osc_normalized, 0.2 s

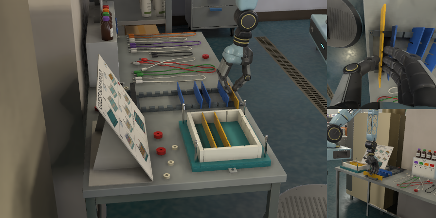R 476 -1 937, 15 3 -99, 97 20 16, 7, tips 0 -17 175, 30 14 178, 0 14 178, -30 14 178. Base. Camera 571 1829 1736, 9 -89 -44, -100 -9 -2

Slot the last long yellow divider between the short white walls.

[0.002, 0.000, -0.014, 0.000, 0.000, 0.000, 0.91, 0.000, 0.000, 0.000, 0.000, 0.000, 0.000, 0.000, 0.000, 0.000, 0.000, 0.000, 0.000, 0.000, 0.000, 0.000]
